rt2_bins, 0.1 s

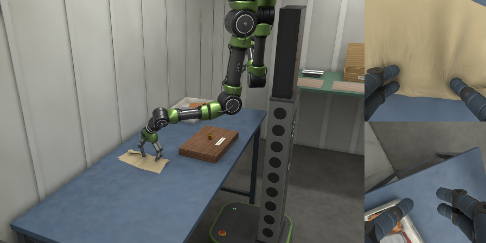R 278 -510 1128, -1 0 -100, -95 30 1, 30, tips 0 -24 146, 12 23 147, -12 23 147. L 457 435 877, 0 0 -100, 100 -6 0, 66, tips 0 41 146, 12 -41 146, -12 -41 146. Base. Camera -344 1756 1690, 39 -84 -38, -91 -42 -1

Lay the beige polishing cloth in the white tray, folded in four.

0 128 128 128 128 128 128 194 128 128 128 128 128 128 128 128 128 128 128 128 128 128 128 123 128 129 128 128 128 128 128 128 128 127 129 128
